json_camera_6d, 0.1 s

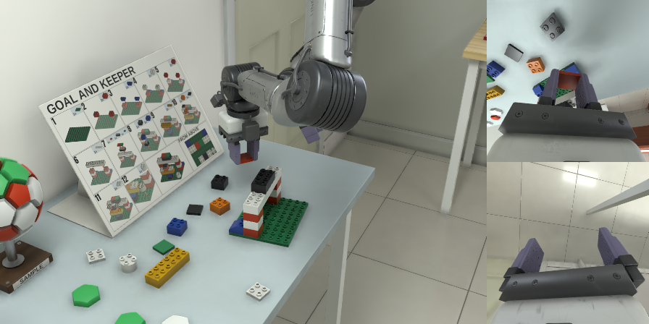R 211 -86 1756, 44 88 18, -20 29 -93, 94. L 1 -17 1302, 1 86 50, 91 -21 35, 31. Base. Camera 1492, -1 -87 -50
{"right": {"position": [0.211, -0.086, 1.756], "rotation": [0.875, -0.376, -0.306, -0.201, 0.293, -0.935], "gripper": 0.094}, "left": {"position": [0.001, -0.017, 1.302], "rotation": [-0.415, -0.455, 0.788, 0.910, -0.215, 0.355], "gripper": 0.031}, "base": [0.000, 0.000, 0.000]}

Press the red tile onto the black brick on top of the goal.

{"right": {"position": [0.212, -0.086, 1.756], "rotation": [0.875, -0.376, -0.306, -0.201, 0.293, -0.935], "gripper": 0.094}, "left": {"position": [0.008, -0.017, 1.270], "rotation": [-0.267, -0.482, 0.834, 0.964, -0.141, 0.227], "gripper": 0.000}, "base": [0.000, 0.000, 0.000]}
